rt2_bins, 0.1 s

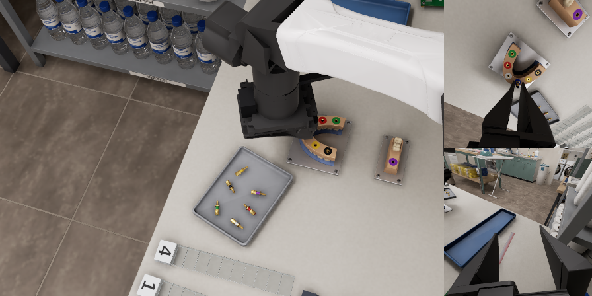R 282 -325 123, 93 28 -25, 35 -88 32, 75. L 386 57 47, -1 1 -100, -25 97 1, 13. Camera 390 449 747, 15 -44 -88, -99 -14 -9

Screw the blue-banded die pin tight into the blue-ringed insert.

0 128 128 128 128 128 128 0 128 127 128 128 127 169 212
